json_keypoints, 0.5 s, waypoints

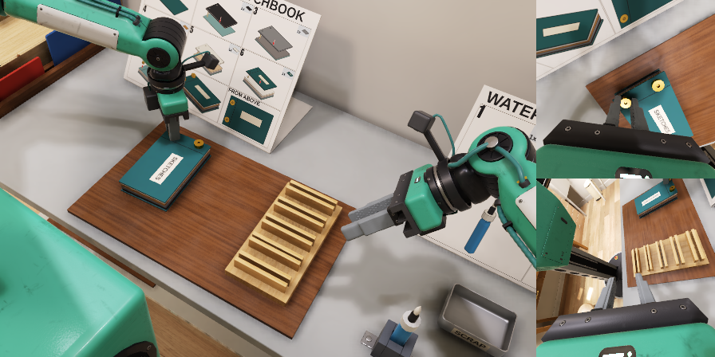R 465 -223 215, -39 62 -68, 91 15 -39, 36. L 568 218 55, 0 0 -100, -56 -83 0, 18. Base. Camera 44 -311 771, 57 32 -76, 56 -83 7
{"right": {"points": [511.4, -297.8, 296.7, 439.0, -227.4, 226.0, 490.2, -219.3, 204.1]}, "left": {"points": [567.2, 218.1, 174.9, 556.9, 202.6, 54.8, 578.1, 233.9, 54.9]}, "base": [0.0, 0.0, 0.000]}

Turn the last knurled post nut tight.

{"right": {"points": [511.4, -297.8, 296.6, 438.9, -227.4, 226.0, 490.1, -219.2, 204.1]}, "left": {"points": [567.5, 218.0, 173.9, 554.9, 195.2, 53.9, 580.1, 241.5, 54.0]}}
